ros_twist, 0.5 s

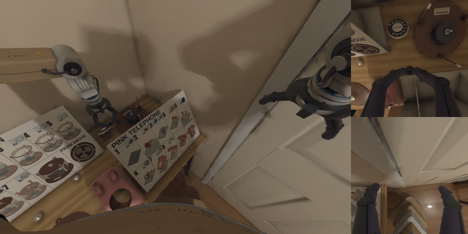R 323 -270 1220, 37 -37 -85, -71 -71 0, 126, tips 0 -74 146, 0 74 147. L 428 357 982, 0 0 -100, 75 -66 0, 13, tips 0 16 145, 0 -14 146. Base. Camera 94 7 1461, 64 6 -77, 9 -100 0

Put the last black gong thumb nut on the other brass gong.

right_twist: {linear: {x: 0.001, y: 0.000, z: 0.000}, angular: {x: 0.00, y: 0.00, z: 0.00}}
right_gripper: {position: 0.126}
right_thumb: {thumb_x: 0.000, thumb_y: 0.000, thumb_z: 0.000}
right_index: {index_x: 0.000, index_y: 0.000, index_z: 0.000}
left_twist: {linear: {x: 0.001, y: 0.000, z: -0.001}, angular: {x: 0.00, y: 0.00, z: 0.00}}
left_gripper: {position: 0.000}
left_thumb: {thumb_x: 0.000, thumb_y: 0.000, thumb_z: 0.000}
left_index: {index_x: 0.000, index_y: 0.000, index_z: 0.000}
cmd_vel: {linear: {x: 0.002, y: 0.000}, angular: {z: 0.606}}
